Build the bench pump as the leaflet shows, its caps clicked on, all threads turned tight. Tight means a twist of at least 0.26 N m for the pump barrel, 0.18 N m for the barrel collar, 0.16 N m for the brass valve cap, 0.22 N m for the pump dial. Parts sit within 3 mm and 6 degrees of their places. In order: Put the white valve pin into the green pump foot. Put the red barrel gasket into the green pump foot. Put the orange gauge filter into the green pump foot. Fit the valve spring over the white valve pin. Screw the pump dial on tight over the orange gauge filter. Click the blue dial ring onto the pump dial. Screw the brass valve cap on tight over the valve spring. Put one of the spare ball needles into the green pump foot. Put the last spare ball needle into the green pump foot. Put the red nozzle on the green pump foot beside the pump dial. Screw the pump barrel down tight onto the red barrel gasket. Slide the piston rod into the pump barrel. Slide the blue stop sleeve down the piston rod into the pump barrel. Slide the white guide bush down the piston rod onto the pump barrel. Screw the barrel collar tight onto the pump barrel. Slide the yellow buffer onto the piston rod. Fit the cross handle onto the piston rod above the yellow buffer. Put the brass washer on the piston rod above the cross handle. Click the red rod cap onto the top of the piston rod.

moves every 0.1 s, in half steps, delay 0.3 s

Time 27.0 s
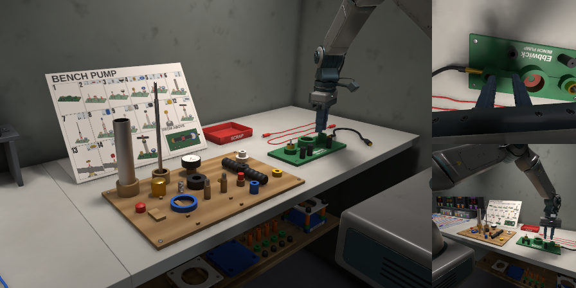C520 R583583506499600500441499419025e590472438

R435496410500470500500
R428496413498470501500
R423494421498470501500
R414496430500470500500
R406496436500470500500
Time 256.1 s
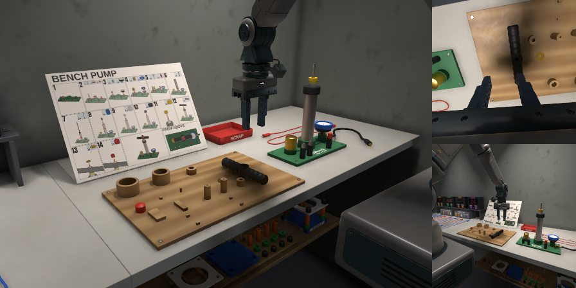C520 R522566453500600500419500441041e559447399

R496562497
R500532500
R500512500
hold
hold
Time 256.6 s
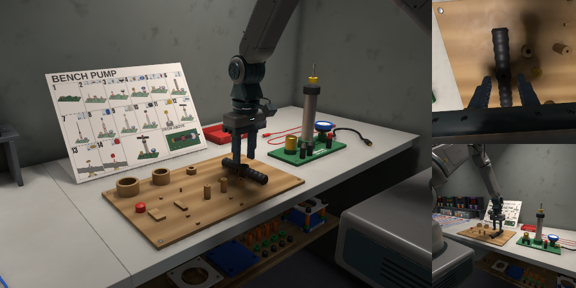C520 R517586449500600500423500436041e550457405

R500514500497500499500
R502528499495500498500
R503534501
R500528500
R499518498
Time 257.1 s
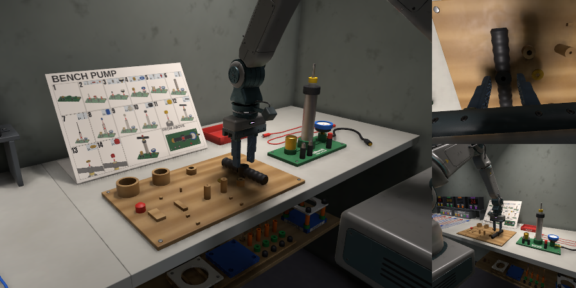C520 R517588449500600499423499436041e549458406

R500510500
hold
hold
R499500498500500500481
hold
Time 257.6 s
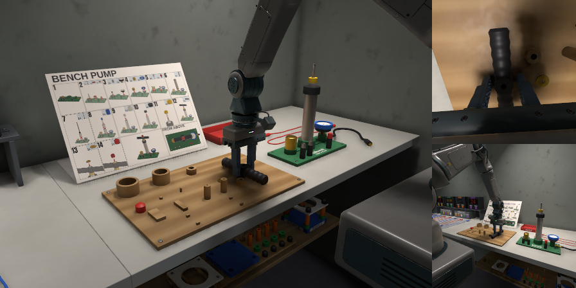C520 R517594449500600498423499436041e548463409

R500500500
hold
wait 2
R503474501500502500500
R507448505500506500500
R518426518500518500500
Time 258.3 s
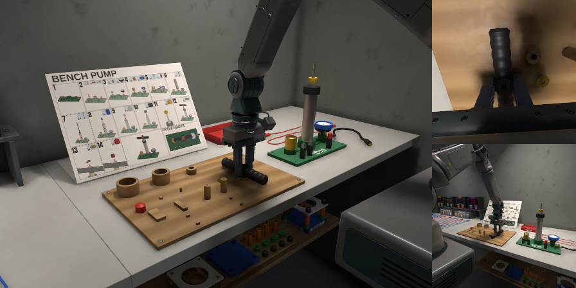C520 R517594449500600498423499436027e547463409

R530420527500530500500
R536418535500538500500
R541418535500538500500
R539420536500538500500
R538422534500538500500e523470475
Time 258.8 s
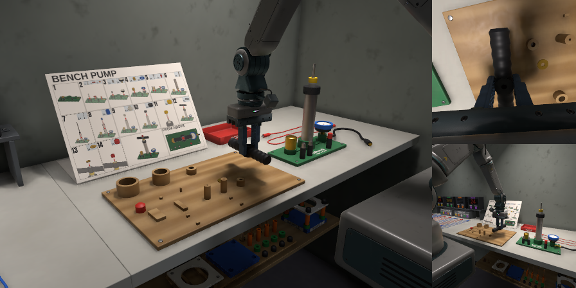C520 R521579453499600498414499448027e553455405

R538422534502538499500e519474476
R536420535502538499500
R539420536500538500500
R539422536500538500500
R538422534500538500500
